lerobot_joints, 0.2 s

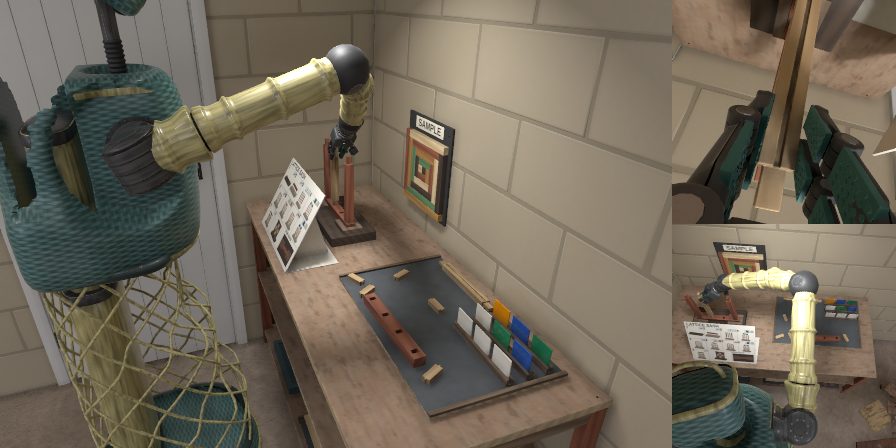R joints 110 4 55 87 -25 -21 130, 740 326 1104, 1 71 -70, -100 3 2, 27. Torso joints 784. Base. Camera 125 -1334 1670, 31 84 -44, 94 -35 -2
{"j1.pos": 110.3, "j2.pos": 3.8, "j3.pos": 55.3, "j4.pos": 87.5, "j5.pos": -24.8, "j6.pos": -21.2, "j7.pos": 129.8, "grip.pos": 24, "t1.pos": 784.2, "forward.pos": 0.0, "left.pos": 0.0, "turn_left.pos": 0.0}

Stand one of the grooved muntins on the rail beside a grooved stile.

{"j1.pos": 110.2, "j2.pos": 3.8, "j3.pos": 55.3, "j4.pos": 87.5, "j5.pos": -24.8, "j6.pos": -21.0, "j7.pos": 129.7, "grip.pos": 0, "t1.pos": 784.1, "forward.pos": 0.0, "left.pos": 0.0, "turn_left.pos": 0.0}
